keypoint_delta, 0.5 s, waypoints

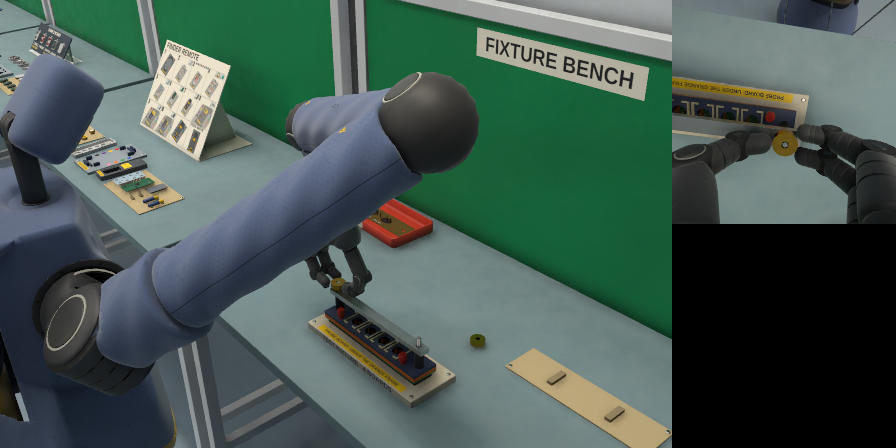R -40 831 1237, -1 100 0, -66 0 75, 27, tips 0 -26 158, 15 23 160, -15 24 160. Base. Camera 927, -3 49 87, 100 5 0

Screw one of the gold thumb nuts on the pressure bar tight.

R500501501516499541485499459t500499500i500500500m500500500 B500500500
